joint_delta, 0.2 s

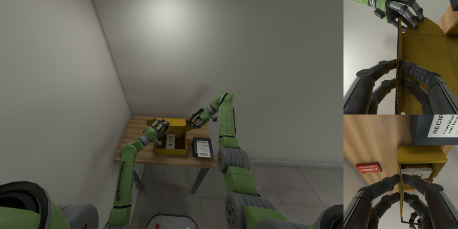R joints 5 27 40 44 162 144 -48, 619 -100 1033, -1 59 -81, -100 0 1, 0, tips 18 -6 146, 18 6 146, -18 5 147, -18 -7 145. L joints 6 -24 34 99 86 -55 -49, 571 70 1083, 78 -62 -2, -2 0 -100, 0, tips 19 3 146, 18 -10 147, -18 -7 146, -18 6 145. Torso joints 754. Base. Camera 115 4 1605, 72 4 -70, 6 -100 0

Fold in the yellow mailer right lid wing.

R500503499498499501502500t500523486i500469479m500465476r500529481 L503542414482649536282501t500478487i500536477m500531480r500470481 B500500500
